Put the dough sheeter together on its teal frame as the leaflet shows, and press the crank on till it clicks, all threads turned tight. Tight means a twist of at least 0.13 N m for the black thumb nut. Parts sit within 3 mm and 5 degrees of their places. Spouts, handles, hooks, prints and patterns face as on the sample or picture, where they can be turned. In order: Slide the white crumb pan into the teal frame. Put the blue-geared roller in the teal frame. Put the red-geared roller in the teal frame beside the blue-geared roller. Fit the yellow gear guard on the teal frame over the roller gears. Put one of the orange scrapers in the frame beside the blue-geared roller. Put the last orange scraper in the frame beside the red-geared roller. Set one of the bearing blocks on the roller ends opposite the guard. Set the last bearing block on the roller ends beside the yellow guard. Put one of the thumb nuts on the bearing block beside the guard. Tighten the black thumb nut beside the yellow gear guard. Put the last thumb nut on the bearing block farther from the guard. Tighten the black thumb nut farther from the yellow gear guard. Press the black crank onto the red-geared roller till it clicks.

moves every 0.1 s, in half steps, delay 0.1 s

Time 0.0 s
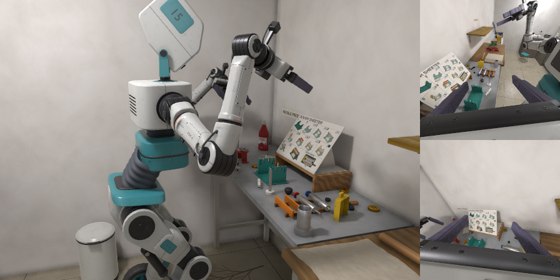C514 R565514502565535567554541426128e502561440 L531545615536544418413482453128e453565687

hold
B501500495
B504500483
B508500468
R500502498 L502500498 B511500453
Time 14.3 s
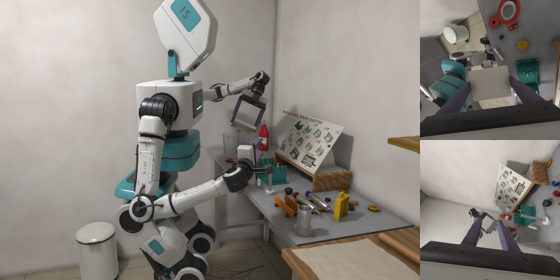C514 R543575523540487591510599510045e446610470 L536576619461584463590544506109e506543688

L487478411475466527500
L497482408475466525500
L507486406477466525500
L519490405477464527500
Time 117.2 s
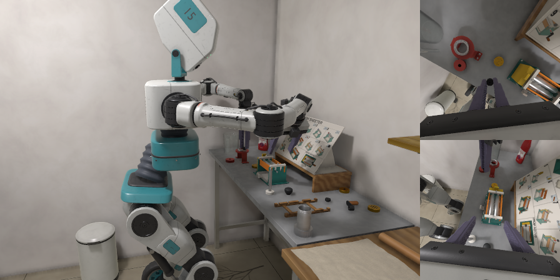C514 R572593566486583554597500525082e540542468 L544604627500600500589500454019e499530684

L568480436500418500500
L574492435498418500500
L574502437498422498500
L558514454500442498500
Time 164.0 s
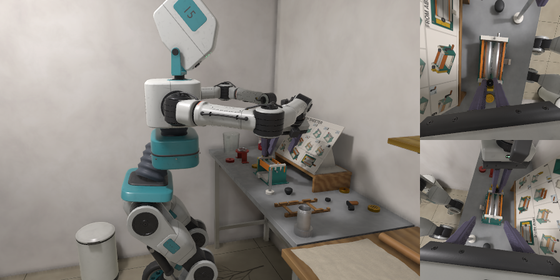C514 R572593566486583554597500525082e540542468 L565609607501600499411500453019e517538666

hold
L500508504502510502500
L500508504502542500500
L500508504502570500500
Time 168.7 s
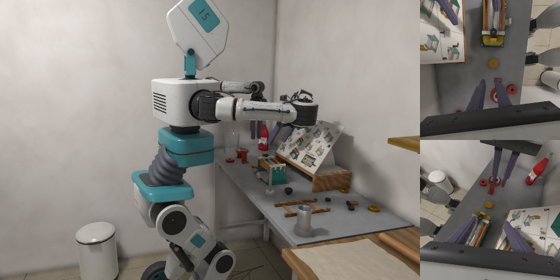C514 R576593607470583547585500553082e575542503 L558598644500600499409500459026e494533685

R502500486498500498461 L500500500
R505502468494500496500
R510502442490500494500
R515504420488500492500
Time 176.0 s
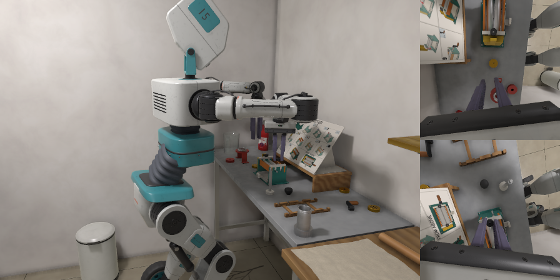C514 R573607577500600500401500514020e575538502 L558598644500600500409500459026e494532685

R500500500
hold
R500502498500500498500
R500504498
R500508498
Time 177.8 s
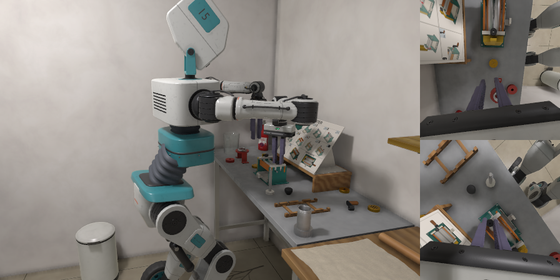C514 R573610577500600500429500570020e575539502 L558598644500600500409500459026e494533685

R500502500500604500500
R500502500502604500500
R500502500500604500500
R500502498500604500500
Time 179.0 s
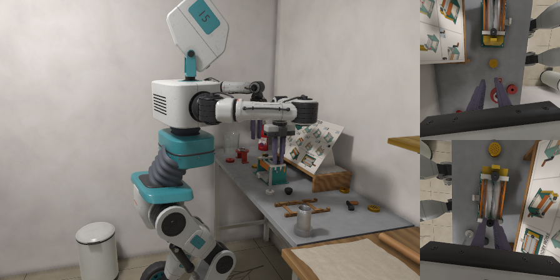C514 R573610577500600500599500511020e575540502 L558598644500600500409500459026e494533685

R500500498500604498500
R500500498500604498500
R500500498500604498500
R500500498500604498500
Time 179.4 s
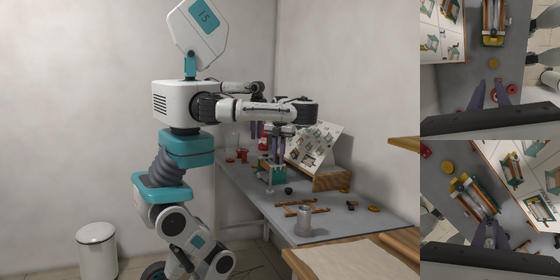C514 R573610577500600500578500438020e575541502 L558598644500600500409500459026e494533685

R500500498500604498500e500494500
R500500498500604500500
R498500498500604500500
R498500498500604498500
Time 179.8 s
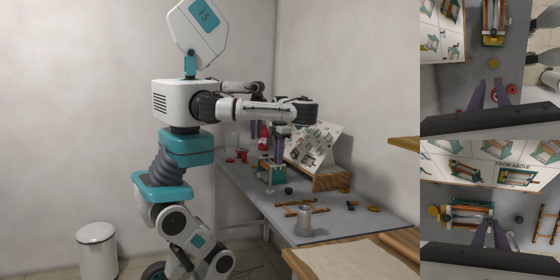C514 R573610577500600500511500401020e575541502 L558598644500600500409500459026e494533685

R498500498500602500500
R498500498500602500500
R500500500500604500510
R500500500502604500507
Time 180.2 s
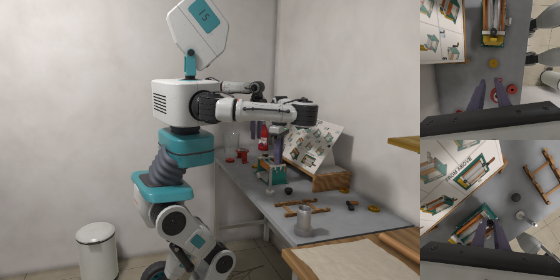C514 R573610577500600500430500428020e575542502 L558598644500600500409500459026e494533685

R500500500502604500500e498498496
R500500500500576500500
R500500500500534500500
hold
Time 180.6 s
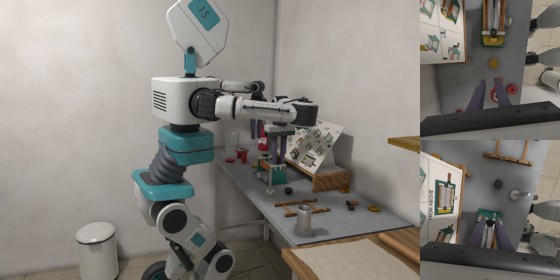C514 R573610577500600500404500474027e575542502 L558598644500600500409500459026e494531685

hold
hold
hold
R500500500500492500500
R500500500500454500500
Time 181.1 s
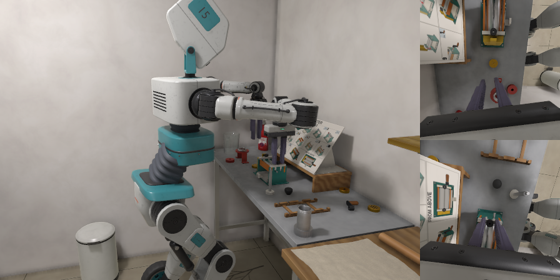C514 R573610577500600500404500474027e575542502 L558598644500600500409500459026e494532685

R500500500500412500500
R500498500500392500500
R500498500500388500500
R500498500500388498500
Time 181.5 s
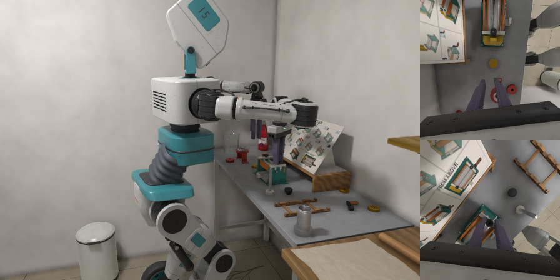C514 R573610577500600500439500421027e575542502 L558598644500600500409500459026e494532685

R500500500500388498500e500492502
R500500500498388500500
R500500500498388500500
R500502500500388500500
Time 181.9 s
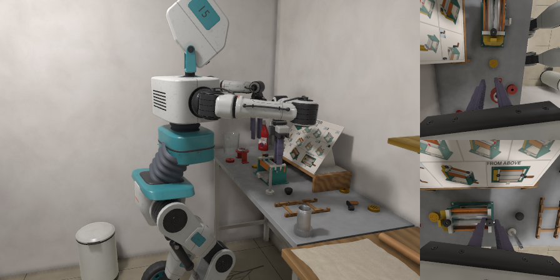C514 R573610577501600500519499402027e575541502 L558598644500600500409500459026e494531685

R500500500500388500500
R500500500500388500500
R500500500500388500500
R500500500498388500500e502488502
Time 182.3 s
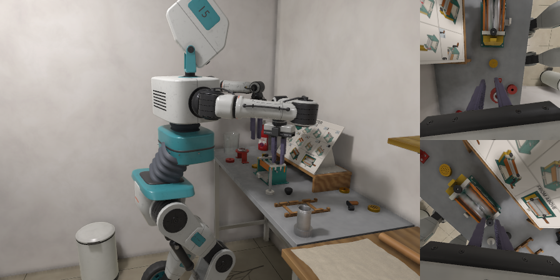C514 R573610577501600500591499459027e575541502 L558598644500600500409500459026e494531685

R500500500498388500500
R500498500500388502500
R500498500500388502500
R500500500500388500500
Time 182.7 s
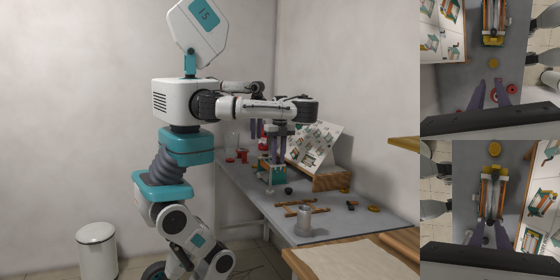C514 R573610577500600500595500531027e575539502 L558598644500600500409500459026e494532685

R500500500500388500500
R500500500498388500500
R500500500498388500500e500492502
R500500500500388500500
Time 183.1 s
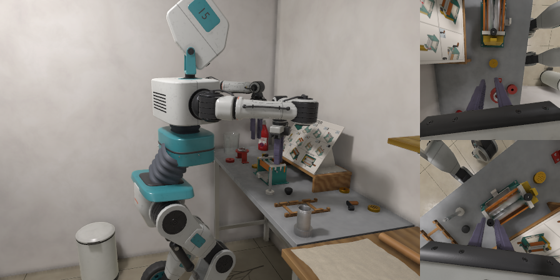C514 R573610577500600500540500592027e575540502 L558598644500600500409500459026e494532685

R500502500500388500500
R500504500498388500500
R500498502500388500500
R500498500500388500500
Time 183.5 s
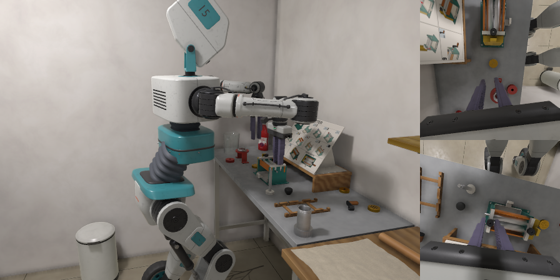C514 R573610577501600500457500590027e575539502 L558598644500600500409500459026e494531685

R500500498500388500473
R500500500498388500500
R500500500498396500500
R500500500500434500500
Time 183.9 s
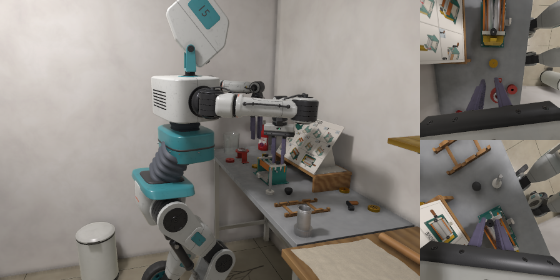C514 R573610577500600500404501529027e575539502 L558598644500600500409500459026e494531685

R500500500500476500500
hold
hold
hold
hold
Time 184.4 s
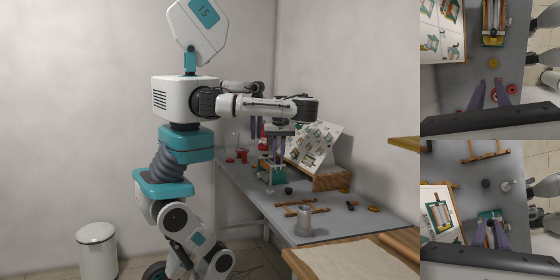C514 R573610577500600500400500509019e575539502 L558598644500600500409500459026e494531685

R500500500500544500500
R500500500500588500500
R500500500500602500500
R500500500502604500500
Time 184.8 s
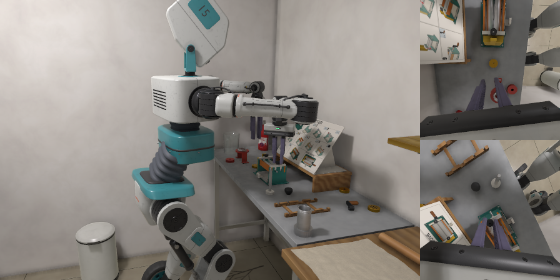C514 R573610577500600499418501557019e575539502 L558598644500600500409500459026e494531685

R500500500502604500500
R500500500500604500500
R502500500500604500500e500500498
R502500498502604500500
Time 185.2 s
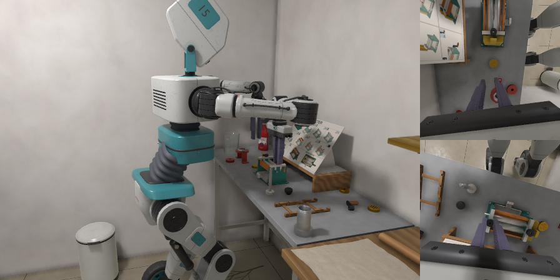C514 R573610577500600500473500596019e575540502 L558598644500600500409500459026e494531685

R502500498500604498500
R502500498500604498500
R502500498500604500500
R502500498500606500500e500498498
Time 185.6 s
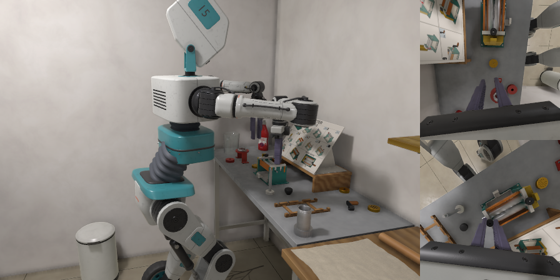C514 R573610577500600500549500587019e575541502 L558598644500600500409500459026e494531685

R502500498500606498500
R500500498500604498500
R500500498500604500500
R500500498500604498500
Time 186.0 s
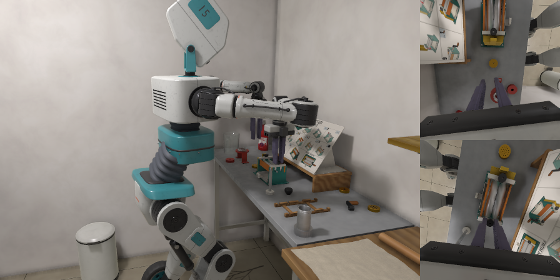C514 R573610577500600500599500516019e575542502 L558598644500600500409500459026e494531685

R500500498500604498500
R500500498500604500500
R500500498500604500500
R500500498500604500500e500496498
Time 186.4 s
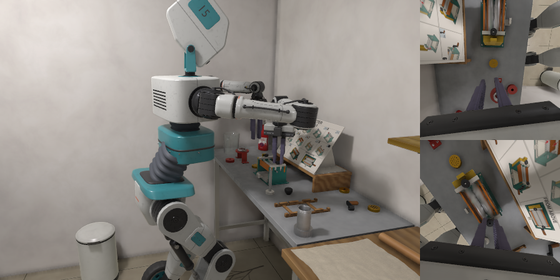C514 R573610577500600500586500450019e575543502 L558598644500600500409500459026e494531685

R500500498500604500500
R500500498500604500500
R498500498500604500500
R498500498500604500500
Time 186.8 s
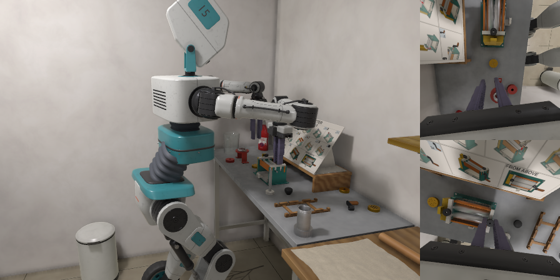C514 R573610577500600500516500401019e575544502 L558598644500600500409500459026e494531685

R498500498500604500500
R498500498500604498500
R498500498500604498500
R498500500502604500510
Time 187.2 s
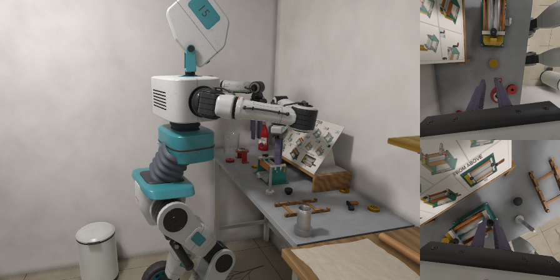C514 R573610577501600500449500414019e575545502 L558598644500600500409500459026e494531685

R500500500502604500507
R500500500500596500500e500500500
R500498500500560500500
hold
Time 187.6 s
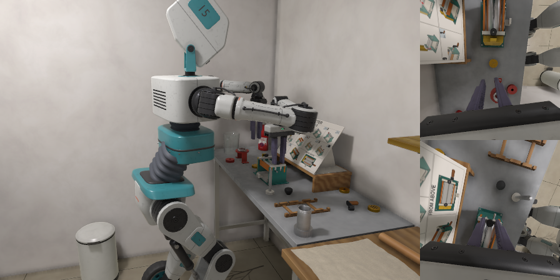C514 R573610577500600500405500469028e574546502 L558598644500600500409500459026e494531685

R500500500
R500500500500500500500
R500500500
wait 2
R500500500500454500500
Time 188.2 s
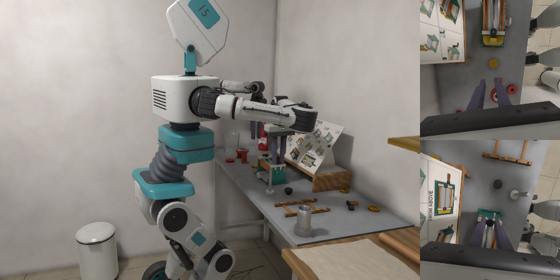C514 R573610577500600500404500472026e574546502 L558598644500600500409500459026e494531685

R500500500500406500500
R500500500500390500500
R500500500500388500500
R500500500500388500500
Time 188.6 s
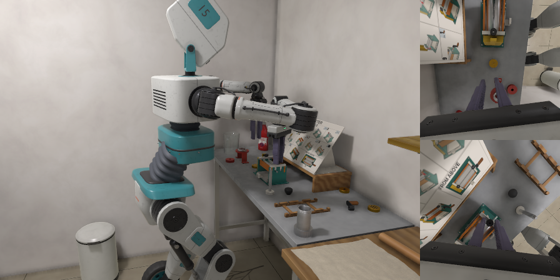C514 R573610577500600500441500419026e574546502 L558598644500600500409500459026e494531685

R500502500500388500500
R500502500500388500500e502486502
R500500500500390500500
R500498500500390500500
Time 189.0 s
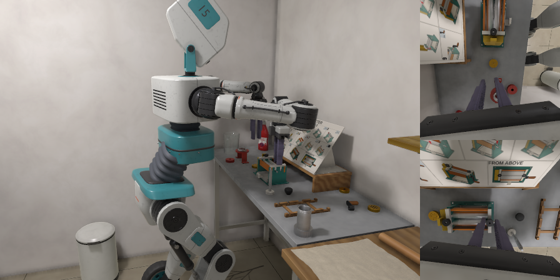C514 R573610577500600500521500402026e575544502 L558598644500600500409500459026e494531685

R500500500500388500500
R500500500500388500500
R500500500500388500500
R500500500500388500500
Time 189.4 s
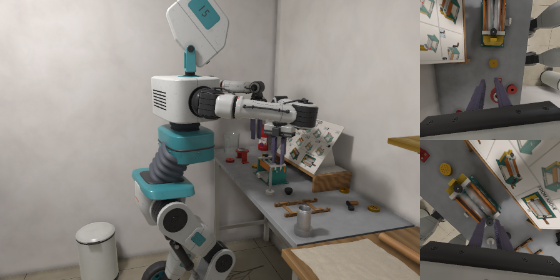C514 R573610577500600500592500460026e575543502 L558598644500600500409500459026e494531685

R500500500500388500500
R500500500500390500500
R500500500498390500500e502488504
R500500500498388500500
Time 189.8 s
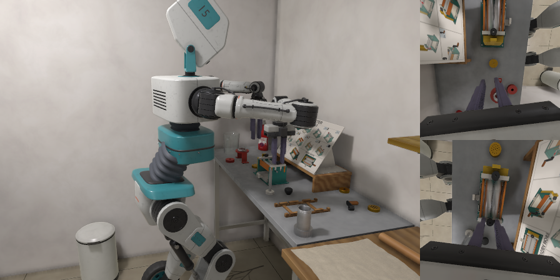C514 R573610577500600500595500532026e575542502 L558598644500600500409500459026e494531685

R500500500500388500500
R500500500500388500500
R500500500500388500500
R500500500498388500500
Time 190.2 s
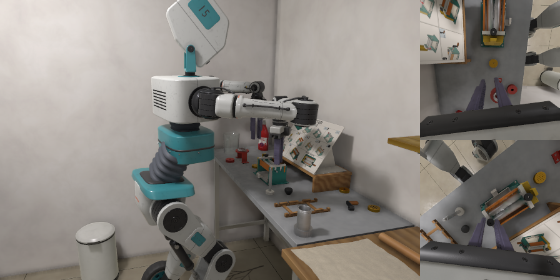C514 R573610577501600500539500592026e575541502 L558598644500600500409500459026e494531685

R500500500498390500500
R500500502500390500500
R500500500500388502500e500492498
R500500500498388500500
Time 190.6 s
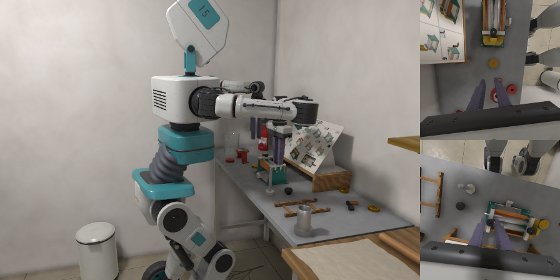C514 R573610577500600500448500585026e575540502 L558598644500600500409500459026e494531685

R500500500498388500474
R500500500500388500500
R500500500500396500500
R500500500500436500500
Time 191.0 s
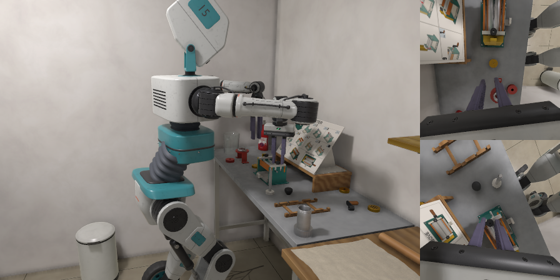C514 R573610577500600500404500529026e575539502 L558598644500600500409500459026e494531685

R500500500500478500500
hold
R500500500500500500500
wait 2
R500500500500544500500
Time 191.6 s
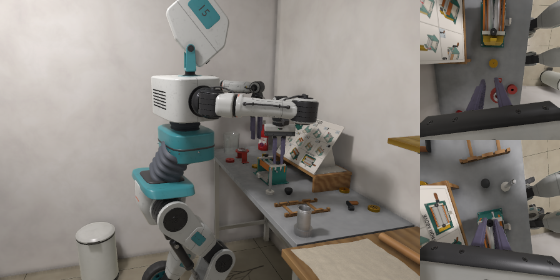C514 R573610577500600500401500510019e575539502 L558598644500600500409500459026e494531685

R500500500500588500500
R500500500500602500500e500498498
R500500500500604500500
R500500500500604500500
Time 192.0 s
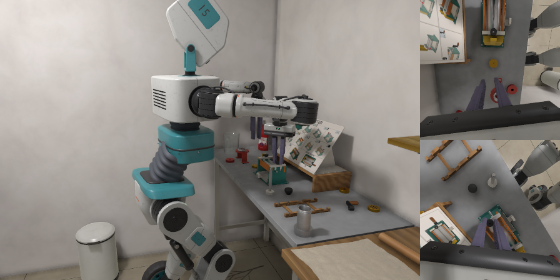C514 R573610577500600500425500566019e575539502 L558598644500600500409500459026e494531685

R500500500500604500500
R500498498500604500500
R502498498500604498500
R502498498500604500500e500500500
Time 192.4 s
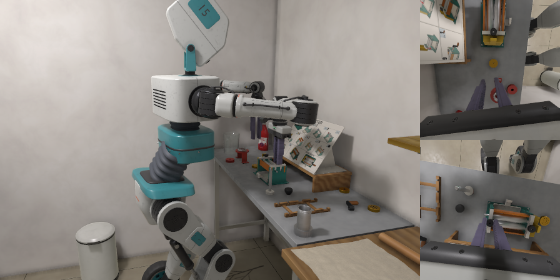C514 R573610577500600500484500599019e575541502 L558598644500600500409500459026e494531685

R502498498500604500500
R502498498500604500500
R500498498500604498500
R500498498500604498500
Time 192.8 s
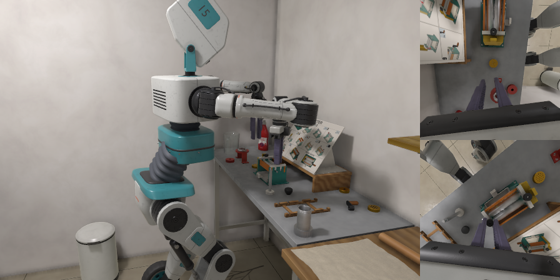C514 R573610577500600500558500581019e575541502 L558598644500600500409500459026e494531685

R500498498500604500500e500498498
R500498498500604500500
R500498498500604500500
R500498498500604498500
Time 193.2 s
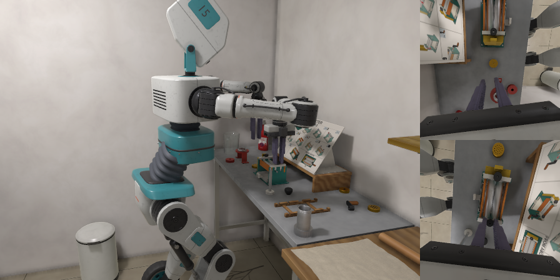C514 R573610577500600500599500516019e575542502 L558598644500600500409500459026e494531685

R500498498500604498500
R500498498500604498500
R500498498500604498500
R500498498500604498500e500498498
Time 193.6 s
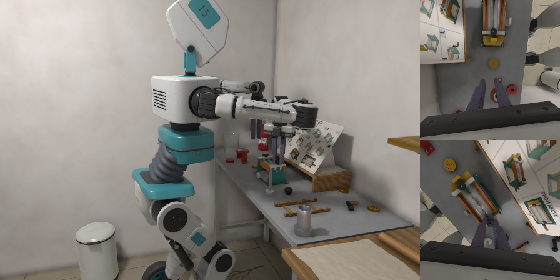C514 R573610577500600500581500442019e575543502 L558598644500600500409500459026e494531685

R500498498500604498500
R500498498500604500500
R498498498500604500500
R498498498500604500500
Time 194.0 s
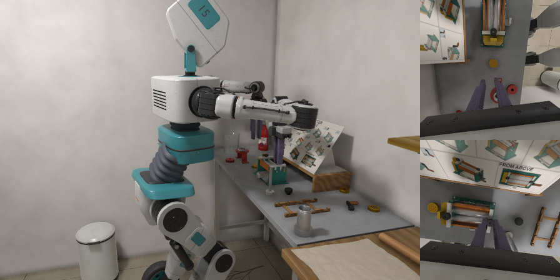C514 R573610577500600500506500400019e575545502 L558598644500600500409500459026e494531685

R498498498500604500500
R498498498500604500500
R500498498500604500510e500500500
R500498500500604500507
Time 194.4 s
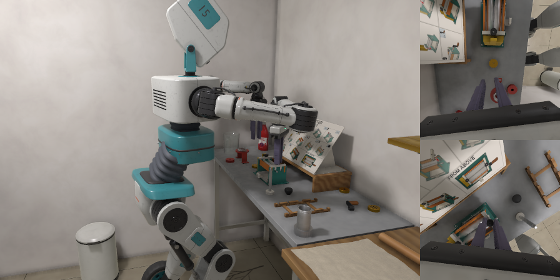C514 R573610577500600500441500419019e575546502 L558598644500600500409500459026e494531685

R500498500500598500500
R500498500500562500500
R500500500
hold
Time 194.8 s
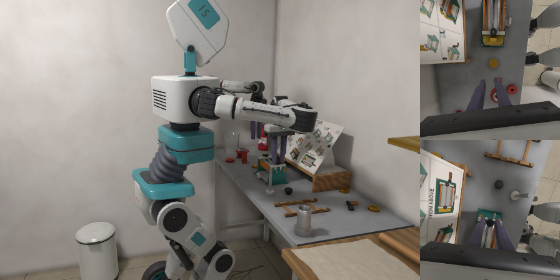C514 R573610577500600500404500473026e574546502 L558598644500600500409500459026e494531685

hold
hold
hold
R500500500500454500500
R500500500500406500500
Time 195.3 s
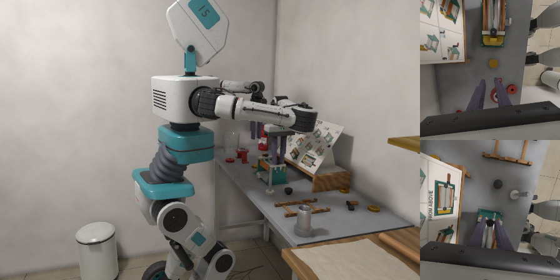C514 R573610577500600500405500468026e574546502 L558598644500600500409500459026e494531685

R500500500500390500500
R500500500500390500500
R500500500500388500500e502486498
R500500500500388500500
